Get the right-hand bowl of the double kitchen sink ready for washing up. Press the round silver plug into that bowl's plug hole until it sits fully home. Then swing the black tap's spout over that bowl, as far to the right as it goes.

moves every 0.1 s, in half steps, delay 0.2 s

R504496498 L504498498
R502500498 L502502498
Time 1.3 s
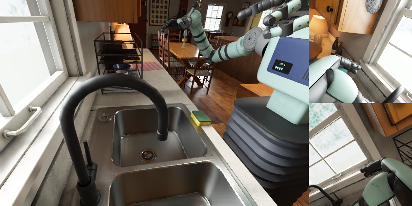C531 R522507441487525404401508515081t513490603i518589604m503590605e598550499 L533497309413546519516488598080t513510603i518411604m503411605e603484258

R502512500e511498513 L502512500e498510500
R502526500e518502521 L502526500e498522500
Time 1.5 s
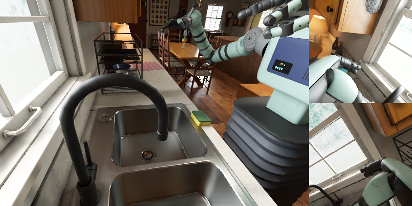C531 R522507441487525404401508515081t513490603i518589604m503590605e598550498 L533498309413546519516489598080t513510603i518411604m503411605e603484258

R502536500e513516517 L502538498e498536498
R502544498500500500500e513524513 L500544498e496540498
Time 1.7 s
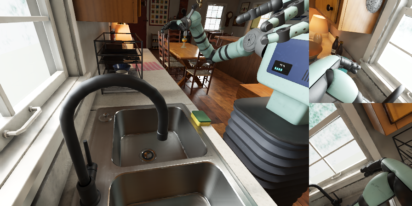C531 R522511441487525404401508515081t513490603i518589604m503590605e600550501 L533501309413546519516489598080t513510603i518411604m503411605e603486258

R500546498e511530509 L500546498e494540499
R502540498e507530507 L502540498e494538499
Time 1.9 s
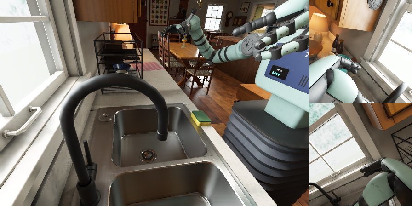C531 R522516441488525404401508515081t513490603i518589604m503590605e602553502 L533507309413546519516489598080t513510603i518411604m503411605e602491257

R504536498e504532506 L504536498e496536498
R502536500e502532504 L504536500e494536499
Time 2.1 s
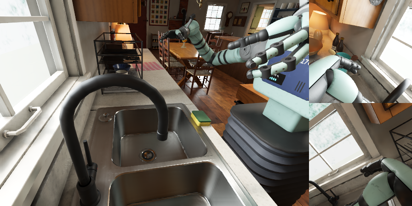C531 R521522441487525404401508515081t513490603i518589604m503590605e603556503 L532512309413546519516489598080t513510603i518411604m503411605e602495257

R502532500e500530504 L502534500e494534499
R504532498e500532504 L502534498500500498500e494536499
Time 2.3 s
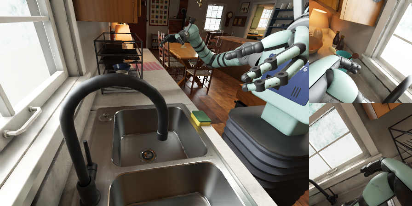C531 R521526441487525404401508515081t513490603i518589604m503590605e603560504 L533516309413546519516488598080t513510603i518411604m503411605e601499257

R502536498e500534504 L502536498e494538497
R502538500e500538502 L502538500e492538499
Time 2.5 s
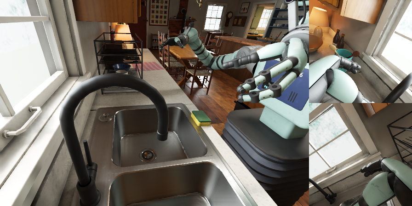C531 R521530441487525404401508515081t513490603i518589604m503590605e603564504 L533521309414547519515488598080t513510603i518411604m503411605e601503257

R504536500e498538502 L504538500e492538497
R504538500e500540502 L504538498e492540497
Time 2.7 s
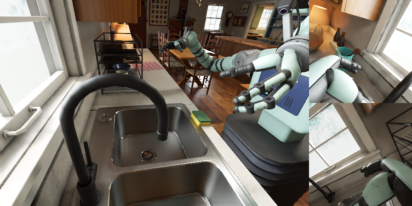C531 R521535441487525404401508515081t513490603i518589604m503590605e604568504 L532525309414547519515488598080t513510603i518411604m503411605e600507256

R504536498e500540502 L504536498500500502500e492540497
R506528497e496536502 L506530499e494534499
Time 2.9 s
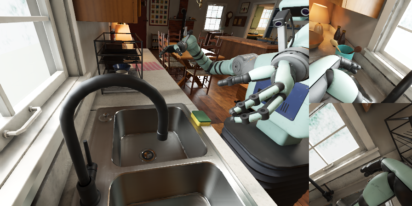C531 R521540441487525404401508515081t513490603i518589604m503590605e604573505 L532530309414547519515488598080t513510603i518411604m503411605e599512256

R506520499e494530503 L506520499e494530499
Re496516502 L506506499e498518500
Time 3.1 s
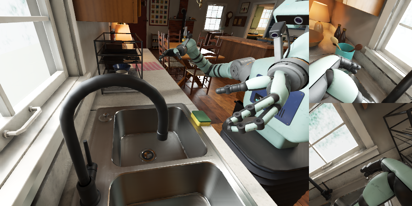C531 R522544441487525404401508515081t513490603i518589604m503590605e604577505 L533534309413546519516489598080t513510603i518411604m503411605e598516256

R506496499
L506496499
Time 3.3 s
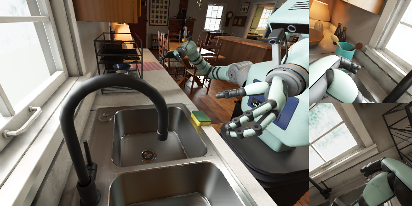C531 R522545441487525404401508515081t513490603i518589604m503590605e603579505 L533535309413546519516488598080t513510603i518411604m503411605e598518256

hold
R502500498
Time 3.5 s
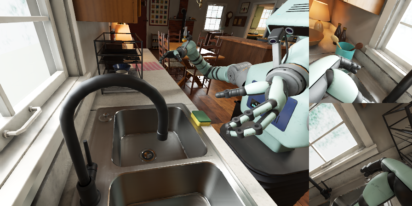C531 R522544441487525404401508515081t513490603i518589604m503590605e603579505 L533534309413546519516489598080t513510603i518411604m503411605e598517256

hold
hold
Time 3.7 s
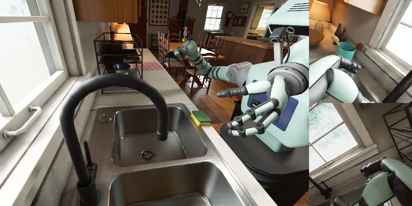C531 R522544441488525404401508515081t513490603i518589604m503590605e603579505 L534534309413546519516489598080t513510603i518411604m503411605e598517256

Ri501500500
Rm501500500
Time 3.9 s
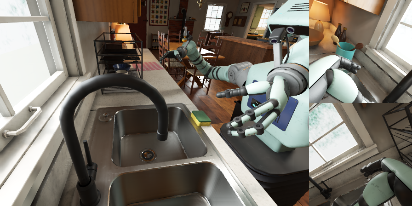C531 R522544441488525404401508515081t513490603i518589604m503590605e603579505 L533535309413546519516489598080t513510603i518411604m503411605e598517256

Ri502500500m502500500
hold
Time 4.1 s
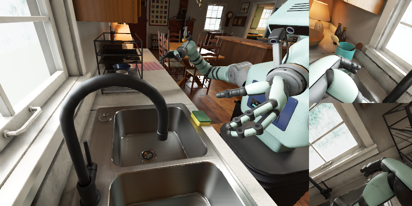C531 R522544441488525404401508515081t513490603i518589604m504590605e603579505 L533535309413546519516489598080t513510603i518411604m503411605e598517256

hold
hold
hold
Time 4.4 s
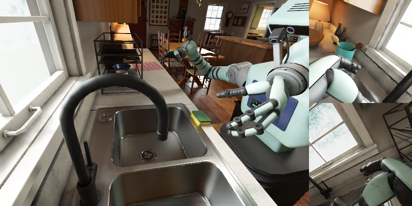C531 R522545441488525404401508515081t513490603i520589604m505590605e603579505 L533535309413546519516489598080t513510603i518411604m503411605e598517256

R500498498i500499500 L502498496
R487504493506502499500t500506501i500491501m500494500 L504498482500496502500
R473510484514504499500t500511501i500486501m500488500 L507496467500492502500
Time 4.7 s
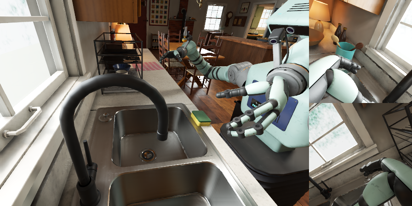C531 R522545441488525404401508515081t513490603i520588604m505590605e603579505 L533535309413546519516489598080t513510603i518411604m503411605e599518256

R456516476524506496500t500512501i500486501m500488500 L508496455500490500500
R441522469530508493500t500512500i500488500m500488500 L508496451500490500500
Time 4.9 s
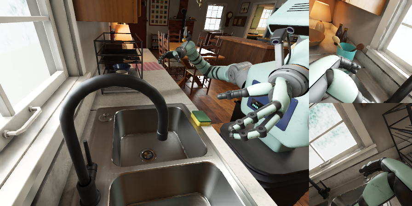C531 R519546440487530405402508516074t513495604i520580605m505584605e601575506 L534534305413546517513489599080t513510603i518411604m503411605e601518254

R431526466531508491500t500511500i500489500m500488500 L508496449500488500500
R426528462533510491500t500512500i500491500m500488500 L508496451500488500500
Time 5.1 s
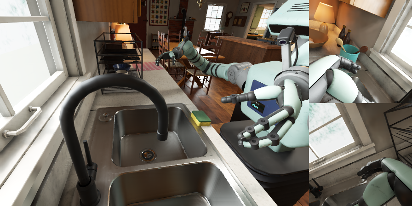C531 R512549436485540410402508520059t513502605i520572606m505577605e596566507 L534534300412546513509489599080t513510603i518411604m503411605e605519252

R433526468532510493500t500505500i500495500m500495500 L508496457500490500500
R442520477530510495500t500504500m500495500e442432475 L509496461500492500500
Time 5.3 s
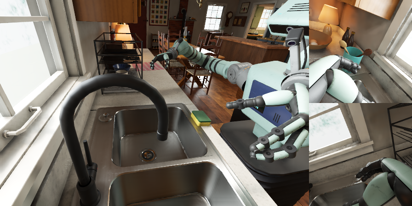C531 R503553432485552416403509523046t513509605i520566606m505569605e589553506 L535534294412546509504489599080t513510603i518411604m503411605e608520250

R444520481528510496500t500503500e421498469 L509494463500492500500
R435524471532510493500t500504499i500497499m500497499 L507494461500490500500
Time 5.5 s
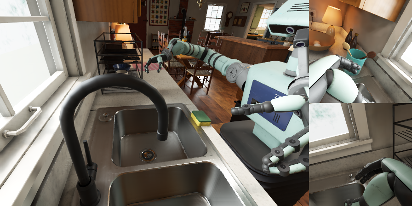C531 R496556430483561423404509527041t513512605i520564606m505566605e583545503 L536534290411546506501489599080t513510603i518411604m503411605e612521249

R425528464536510493500t500499500i500499500m500499500 L506496455500488500500
R420530459538510493500t500501500i500501500 L506496451500488500500
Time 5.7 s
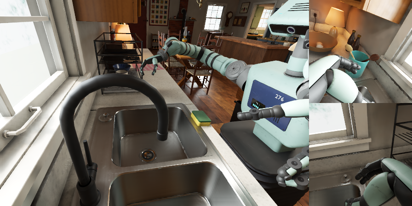C531 R489560427483570431406508532037t513514604i520563605m505564605e573548498 L537533286411546503498488599080t513510603i518411604m503411605e614522248

R424530456538510493500i500501500 L508496449500490500500
R428530456538510493500 L510496451500490500500
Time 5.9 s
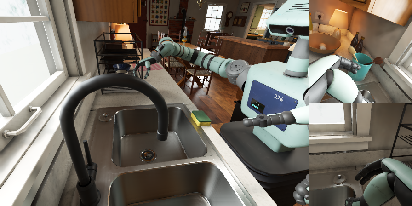C531 R480564424483579442407506536037t513513604i520563605m505564605e561550491 L537533280411546499493489599080t513510603i518411604m503411605e618523247

R428536458536510495500 L512494453500488502500
R428544458530508495500 L510494453500488500500
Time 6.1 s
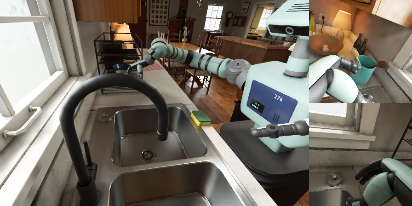C531 R471568419484587454408504540037t513514604i520563605m505564605e552549482 L537533274411546496489488599080t513510603i518411604m503411605e621524246

R430550460522506498500 L508494455500488500500
R437554463512504501500 L507494461500490500500
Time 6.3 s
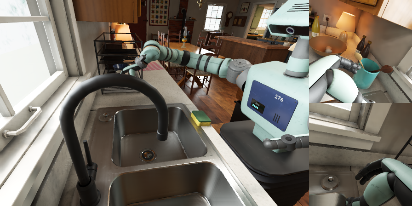C531 R463573415485592464410502543036t513515604i520563605m505564605e544549472 L538533269412546492485488598080t513510603i518411604m503411605e625524246

R447552466e470516434 L505494469498492500500
R462540475e480508450 L505496486
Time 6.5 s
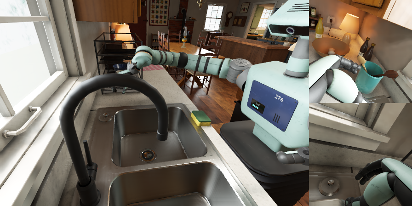C531 R456580411485594469410501544036t513515604i520563605m505564605e540551463 L539532264412546488481488597080t513510603i518411604m503411605e627525246

R477526484 L506496497
R491512491
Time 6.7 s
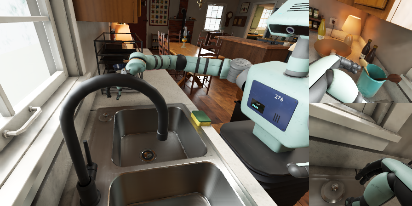C531 R451584408485594470410500544036t513515604i520563605m505564605e538551458 L539532262412546487479489597080t513510603i518411604m503411605e628524245

hold
hold
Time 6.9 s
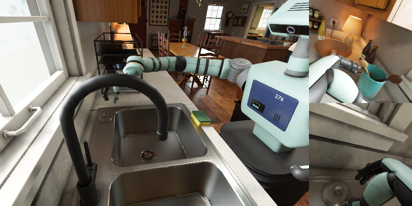C531 R449586407485594470410500544036t513515604i520563605m505564605e537552456 L539532262412546486479489597080t513510603i518411604m503411605e628525245

hold
hold
hold
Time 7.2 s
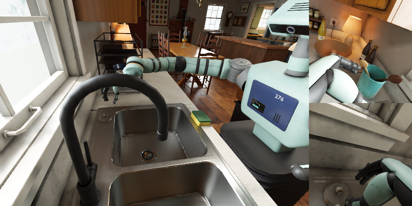C531 R449586407484594470410499544036t513515604i520563605m505564605e537552456 L539532262412546486479489597080t513510603i518411604m503411605e628525245

R504494504 L502494504
hold
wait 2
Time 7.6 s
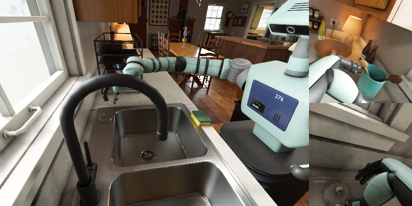C531 R449586407484594470410499544036t513515604i520563605m505564605e537552456 L539532262412546486479489597080t513510603i518411604m503411605e628524245

R496512496
R487526493
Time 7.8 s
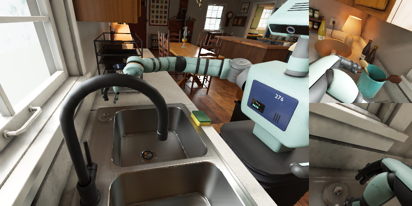C531 R449586407484594470410499544036t513515604i520563605m505564605e537552456 L539532262412546486479489597080t513510603i518411604m503411605e628524245

R481536492
R481542490500500500500
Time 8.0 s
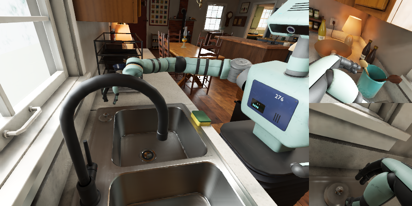C531 R448589406485594470410500544036t513515604i520563605m505564605e536554454 L539532262412546486479489597080t513510603i518411604m503411605e628524245

R485538491
R487530493500500500500
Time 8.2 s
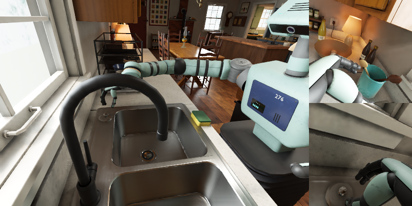C531 R445594405485594469410500544036t513515604i520563605m505564605e535556450 L539532262412546486479489597080t513510603i518411604m503411605e628524245

R492524495
R497520494
